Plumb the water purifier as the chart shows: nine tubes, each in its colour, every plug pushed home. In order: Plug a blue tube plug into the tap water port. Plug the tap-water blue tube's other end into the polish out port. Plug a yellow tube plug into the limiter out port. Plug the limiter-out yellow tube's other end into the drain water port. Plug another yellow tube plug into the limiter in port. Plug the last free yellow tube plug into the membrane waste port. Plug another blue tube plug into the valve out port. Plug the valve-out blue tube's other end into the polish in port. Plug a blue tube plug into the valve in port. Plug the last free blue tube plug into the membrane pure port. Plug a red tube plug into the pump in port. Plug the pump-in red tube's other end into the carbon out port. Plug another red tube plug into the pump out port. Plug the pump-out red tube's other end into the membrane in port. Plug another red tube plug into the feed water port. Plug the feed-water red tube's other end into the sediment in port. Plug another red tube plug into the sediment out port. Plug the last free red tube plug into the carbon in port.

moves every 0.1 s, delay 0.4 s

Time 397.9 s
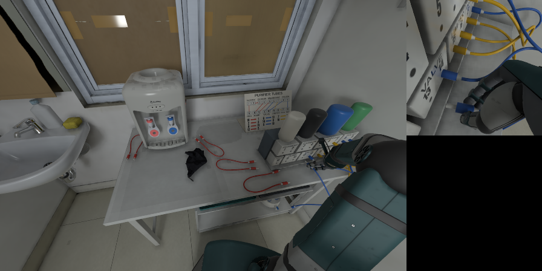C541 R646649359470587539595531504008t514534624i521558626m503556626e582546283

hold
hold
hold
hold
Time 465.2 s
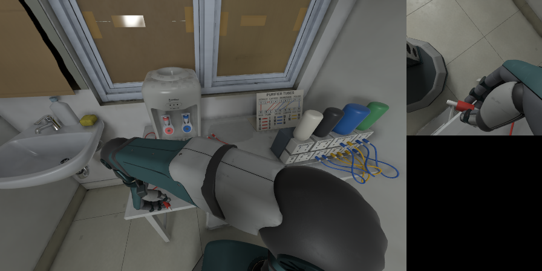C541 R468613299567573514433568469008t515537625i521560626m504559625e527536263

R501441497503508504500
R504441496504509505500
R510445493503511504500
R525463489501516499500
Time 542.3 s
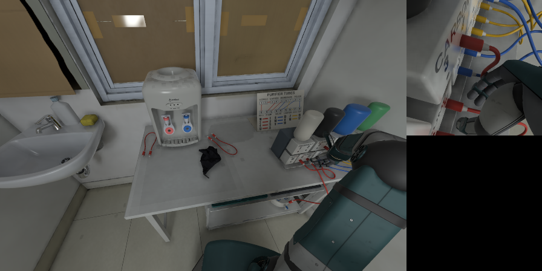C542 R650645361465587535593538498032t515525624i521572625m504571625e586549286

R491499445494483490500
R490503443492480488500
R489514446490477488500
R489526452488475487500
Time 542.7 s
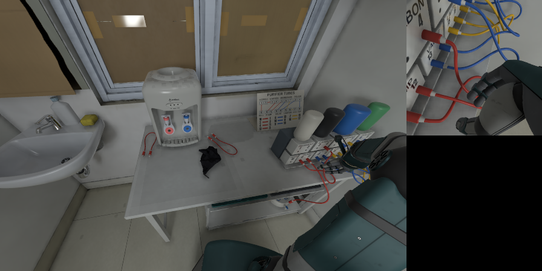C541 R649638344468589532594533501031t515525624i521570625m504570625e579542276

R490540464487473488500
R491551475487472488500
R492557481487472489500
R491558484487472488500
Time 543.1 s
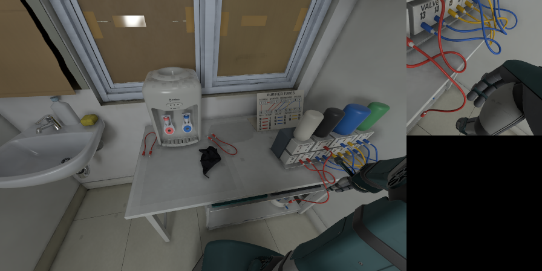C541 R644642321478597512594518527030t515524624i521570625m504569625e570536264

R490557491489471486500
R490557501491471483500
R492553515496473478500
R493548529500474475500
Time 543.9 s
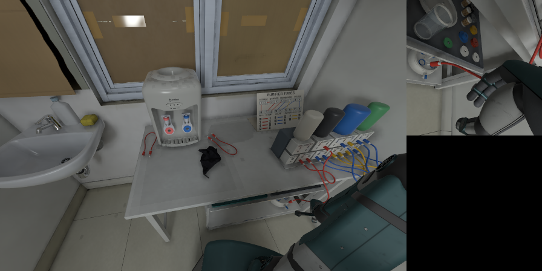C541 R638688311531593482549501587030t515524624i521570625m504569625e591549279

R496519517502492488500
R498507508502497495500
hold
R499500501
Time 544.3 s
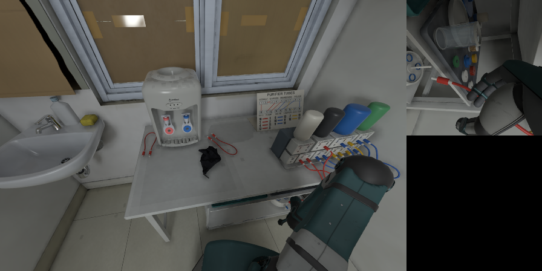C542 R637705326566575499518485597030t515524624i521570625m504569625e605576300

R499501501
R498506508499498500500
R496513516497495500500
R496521525496494500500
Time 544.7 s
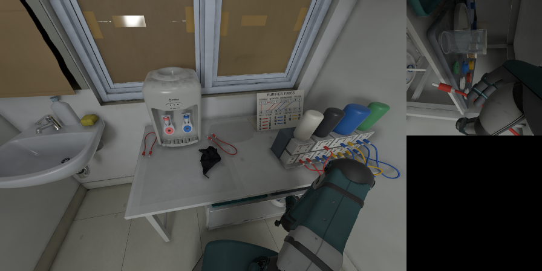C541 R637708329571570504512482598030t515524624i521570625m504569625e606586305

R498526530496493500500
R505523524496496501500
R512516514
R514509506499501500500
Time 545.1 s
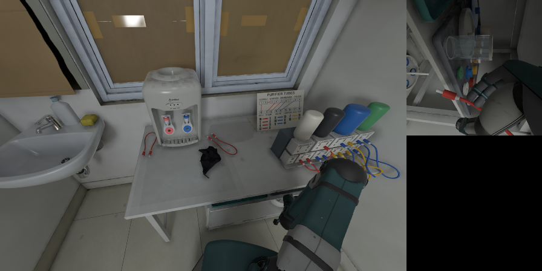C541 R636712334571570505507485599030t515524624i521570625m504569625e605588307

R512505502500502500500
R507502501
hold
R500500500
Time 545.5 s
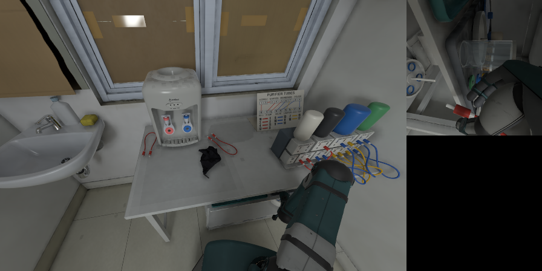C541 R640721342571571505503490599030t515524624i521570625m504569625e605595311

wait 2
R501501500
R502501501t500504500i500497500m500497500
R502501501t500505500i500496500m500495500
Rt500505500i500496500
Rt500505500i500496500m500495500
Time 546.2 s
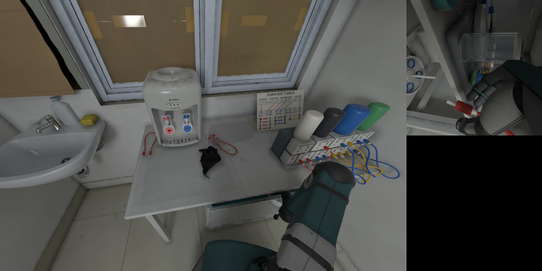C541 R642722343571571504505489599030t515524624i521570625m504569625e606597310

Rt500504500i500496500m500495500
Rt500504500i500496500m500495500
Rt500504500i500496500m500495500
Rt500505500i500496500m500495500
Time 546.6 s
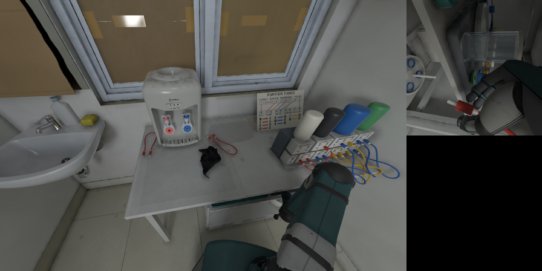C541 R643722343571571504505490599022t515529624i521566625m504565625e606597310

Rt499500500i500495500m500495500
Rt500503499i500499500m500499500
Rt500508498i500497499m500499499
Rt501511496i500497498
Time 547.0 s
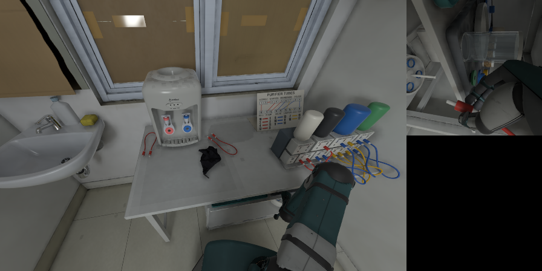C541 R643722343571571504505490599012t516533625i521561625m504559625e606597310

Rt500509497m500498498
Rt500509497i500494498m500496498
Rt500508498
hold
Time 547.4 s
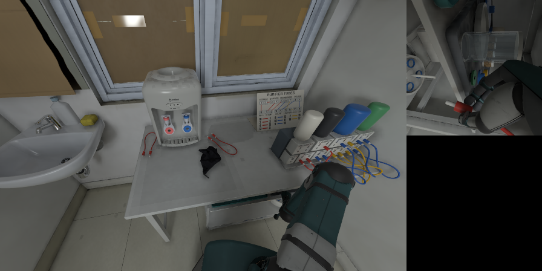C541 R643722343571571504505490599010t515534625i521560626m504558626e606597310

hold
R499494493500502502500
R497488485500504504500t501513496i499492498m501495499
R496481477499506506500t501517495i499490497m501494498
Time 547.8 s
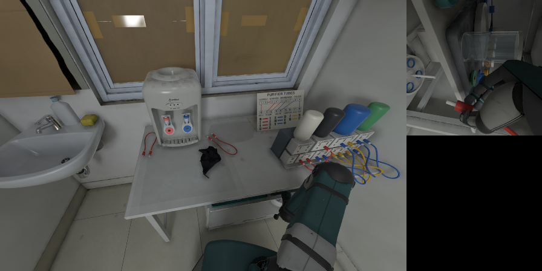C541 R643722343571571504505490599009t515535624i521560625m504558625e606597310

R496477472499507508500
R498471470500509509500i499490496m500494497
R500466472501510509500t502517494i499489496
R502461477502510508500
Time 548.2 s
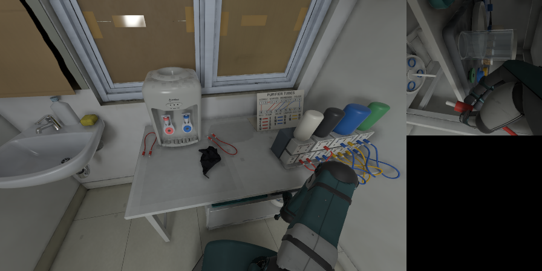C541 R642720340569573502508490599009t515535624i521560625m504557625e606594309

R505456481502510508500
R508451486503510507500
R509448490504510507500
R509447493504510508500
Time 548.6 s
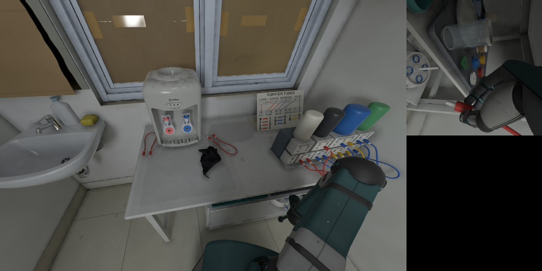C541 R640710329560580495519491598008t515536625i521559625m504557626e605578301

R508446495504510509500
R505445497503509510500
R503445498502509511500t501515495i500491497
R502445500502510512500t501516494i500490496
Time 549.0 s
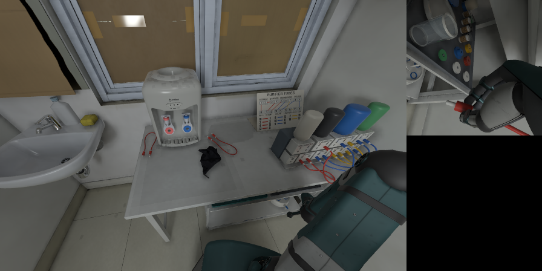C541 R642688322549587491536489593008t515536625i521559625m504557625e596557288

R501445501501510513500
R500446502500510514500
R499446504500512515500
R499447507502516517500
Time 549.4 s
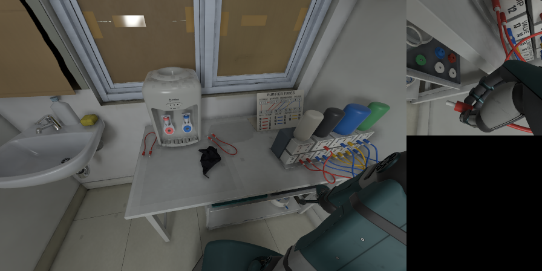C541 R644665320534593489550492586008t515536625i521559625m504557625e579541272

R499450511505521518500
R500460516507526518500
R501471519509529517500
R504483522511531515500
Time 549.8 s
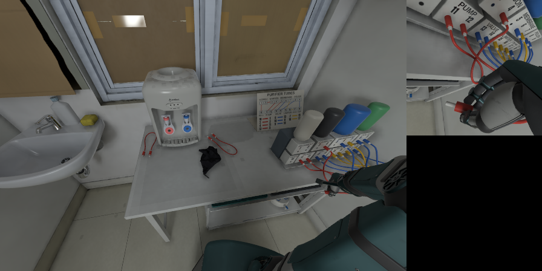C541 R643641321512598487564502577008t514535624i522559625m504557626e565534262

R509490524512531512500
R522494527513528508500
R534497528514523503500
R543500525513516497500
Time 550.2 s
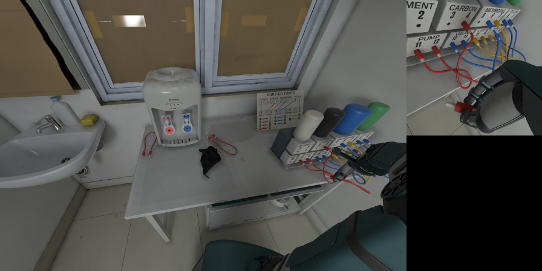C541 R641624328483599499585515550008t514535624i522558625m504557626e563534261

R547501522511510493500
R546503520509505491500
R544504519508503490500
R540506519508502491500
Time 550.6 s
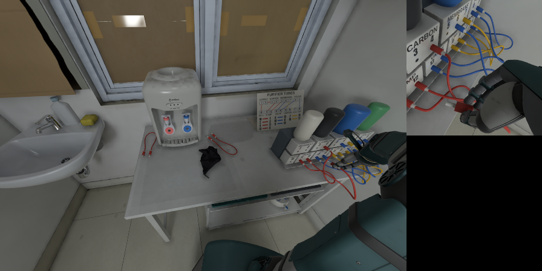C541 R649620340476593526597521516008t514535624i522558625m504557626e570536266

R534508520506501492500
R524510521504500495500
R514512521503499497500
R506511518501498498500
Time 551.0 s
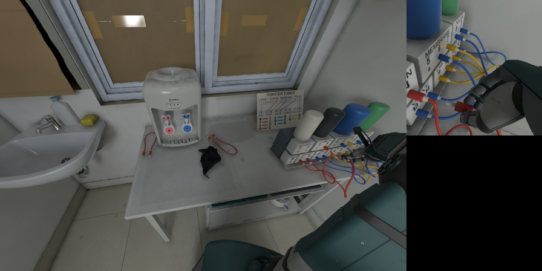C541 R669621350488590541599509508008t514535624i522559625m504557626e580542273

R502509513500498498500
R501505507t502513496i499493498m500495498
hold
R500500500500500500500
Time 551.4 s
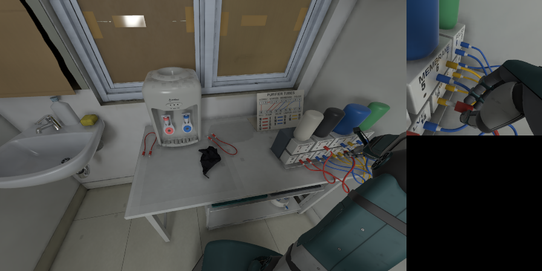C541 R680625359495588547600502508008t515535624i522559625m504557625e588548280

hold
hold
hold
hold
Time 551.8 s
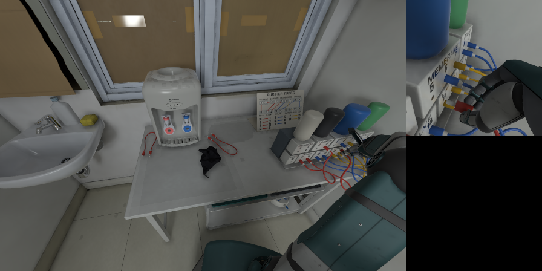C541 R681628363495588547600500510008t515535625i522559625m504557625e590550282

hold
hold
hold
hold
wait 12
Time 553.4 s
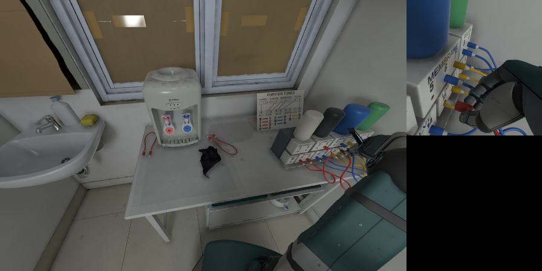C541 R681628363495588547600501510008t515535625i521559625m504557625e590550282

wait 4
R500500503497500504500
R501500506494500508500
R502501508492500510500
R501500508492499510500t501514495i499491497
R501500508493499510500t501516495i499490497m501495498
R501500507493500509500t501518494i499489496m501494497
R501500504496500506500
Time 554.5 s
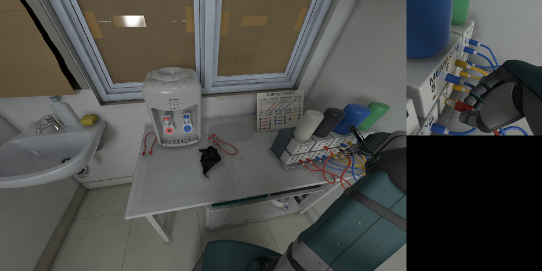C541 R681628364490589543599507509008t515535625i521559625m504557625e592552284

hold
Rt501515495i499491497m500495498
Rt501513496i499493498m500496498
R500500500
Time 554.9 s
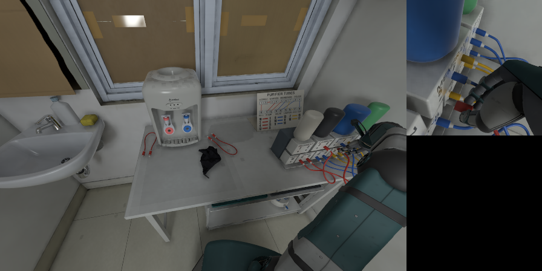C541 R681628367476591533597522508008t515535625i521559625m504557626e597559289

R499500500502500498500
R498499501504500495500
R498498501505500494500
R498498501504500495500
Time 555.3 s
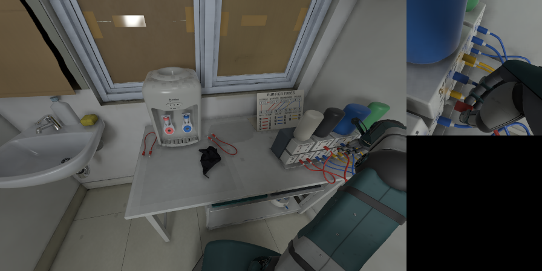C541 R681628367475591532597524508008t515535625i521559625m504557625e598560290

R499500501
R499500503501500499500
R500500505
R499500505500499500500
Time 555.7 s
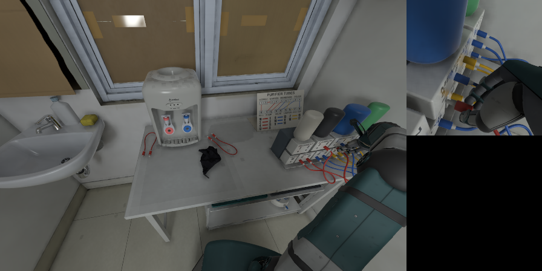C541 R680628368480591537598518509008t515535625i521560625m504557625e596557288

Ri500491497m500495498
Rt502515495
Rt502517494i500489496m501494497
hold
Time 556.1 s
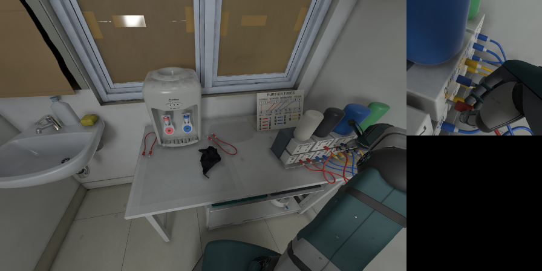C541 R680628369482590539598516509008t515535625i521559625m504557625e595556288

R499500502
R500500498500500500500
R500500495500501500500
hold
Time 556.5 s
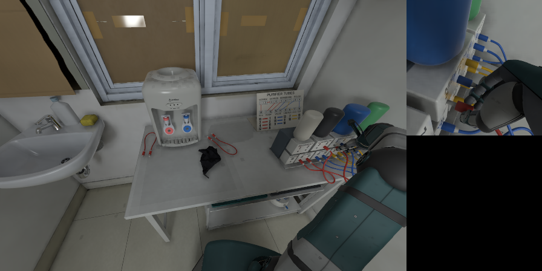C541 R680628369482590538598516510008t515535625i521559625m504557625e595556288

R500499498
hold
hold
hold
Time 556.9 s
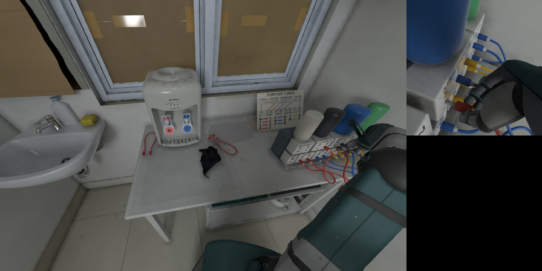C542 R680628368482590539598516509008t515535625i522559625m505557625e595556287

R500500500502500498500
R498499499504500496500
R498499500503500496500
R499499503
R500500505500499500500
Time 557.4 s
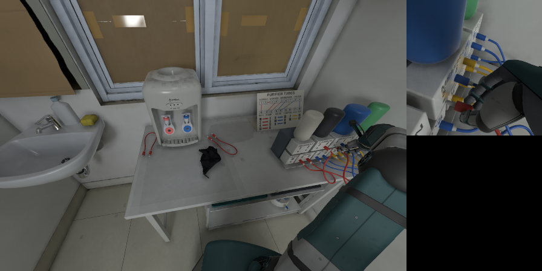C541 R680628368482590539598515509008t515535625i522559625m505557625e595555287

R499500505
hold
hold
hold
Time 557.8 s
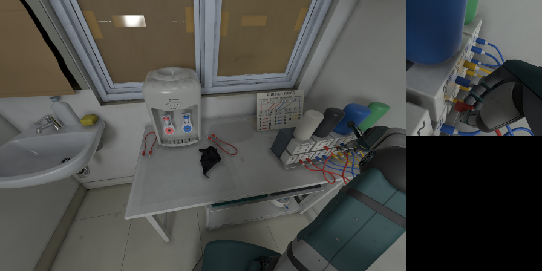C541 R680627368486590542599511510008t515535625i522559625m505557625e593554286

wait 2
R499500501t503524490i499485494m500492496
R498501502t503527489i499483494m500491496
R497501506500499500500
R497501509500498500500t502524490i498485494
R497500510t503527489i497483493m500490496
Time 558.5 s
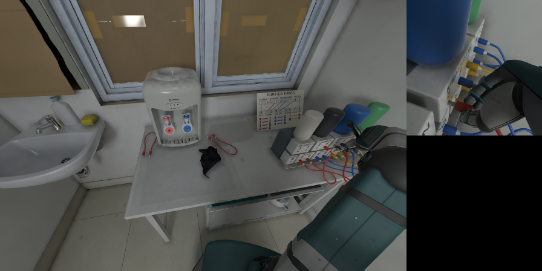C541 R679627369485590542599511510008t515535625i522559625m505557625e593554287

R497501509
R497501509500499500500
R497501509
R496501509500499500500
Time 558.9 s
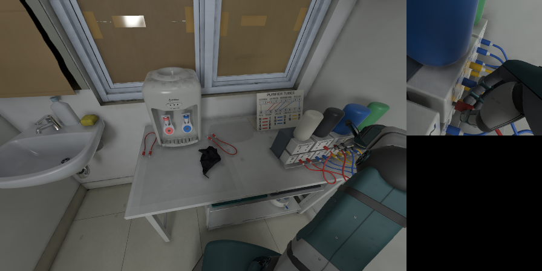C541 R679628371485590542599511511007t515536624i522559626m504557625e593555288

hold
R497501505
hold
R497501504
